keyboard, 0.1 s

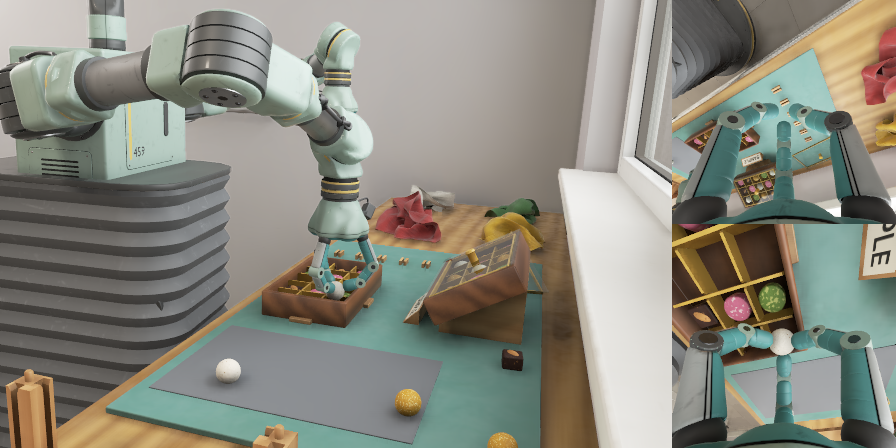R 12 323 943, 0 100 0, 45 0 -89, 23, tips 0 -22 133, 16 8 133, -16 9 133. L 4 154 1382, 1 100 0, 31 0 95, 15, tips 0 15 147, 14 -8 147, -13 -8 147. Base. Camera 384, 1 22 97, 100 -4 0

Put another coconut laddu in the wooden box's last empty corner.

R> f1 x15 middle -1 0 1
